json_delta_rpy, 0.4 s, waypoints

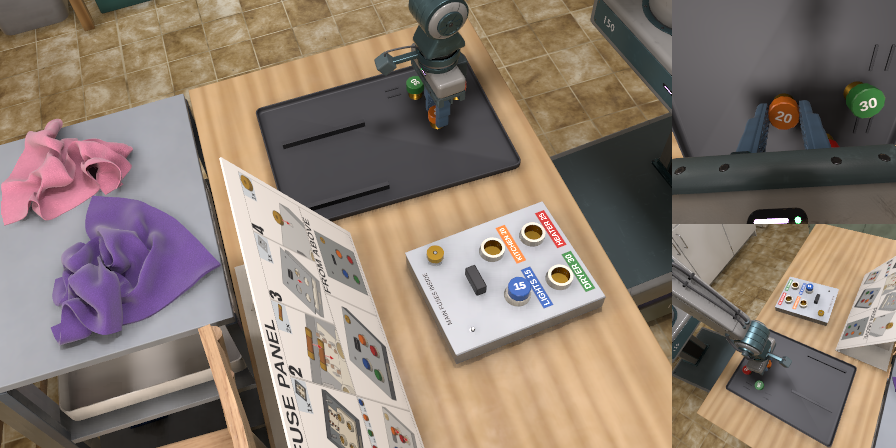R 545 1 37, 1 0 -100, 0 -100 0, 31. Camera 906 787 999, -11 -55 -83, -93 34 -11

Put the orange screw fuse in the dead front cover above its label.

{"arm": {"position": {"x": 0.0, "y": 0.1, "z": 11.7}, "grip": 0.00}}
